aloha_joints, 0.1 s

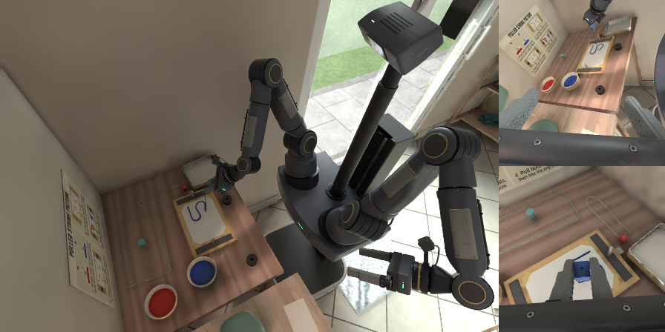R joints -11 25 10 127 77 -52 125, 482 -191 1038, 66 -32 -67, -43 -90 0, 19. L joints 46 -23 -25 119 37 99 20, 214 316 1213, 56 -71 -44, -80 -32 -51, 110. Torso joints 576. Base. Camera 585 414 1891, -27 -58 -77, -91 41 2
[0.794, -0.394, -0.433, 2.085, 0.645, 1.727, 0.343, 1.00, -0.193, 0.444, 0.176, 2.217, 1.350, -0.903, 2.185, 0.17, 0.576, 0.000, 0.000, 0.000]

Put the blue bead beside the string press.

[0.794, -0.394, -0.433, 2.085, 0.645, 1.727, 0.343, 1.00, -0.166, 0.488, 0.158, 2.291, 1.221, -0.905, 2.325, 0.00, 0.576, 0.000, 0.000, 0.000]
